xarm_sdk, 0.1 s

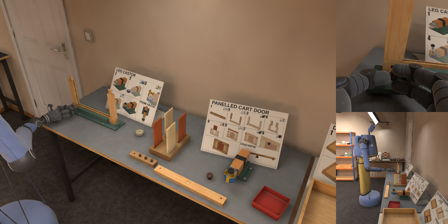R 584 228 43, 92 38 -7, 39 -92 7, 1, tips 0 -14 158, 15 10 160, -15 9 160. Base. Camera 320 -1587 1101, 42 73 -54, 86 -51 -2
arm.set_servo_cartesian([584.2, 228.2, 42.9, 134.5, -84.1, 68.2])
arm.set_gripper_position(7)
arm.move_thumb(0.0, -14.2, 157.9)
arm.move_index(15.2, 9.5, 159.9)
arm.move_middle(-15.2, 9.4, 160.2)
base.move(0.0, 0.0, 0.0)

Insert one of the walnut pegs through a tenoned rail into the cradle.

arm.set_servo_cartesian([593.2, 233.5, 41.9, 135.5, -84.1, 67.3])
arm.set_gripper_position(3)
arm.move_thumb(0.0, -12.2, 156.9)
arm.move_index(15.2, 7.1, 158.8)
arm.move_middle(-15.2, 8.3, 159.9)
base.move(0.0, -0.1, 0.0)
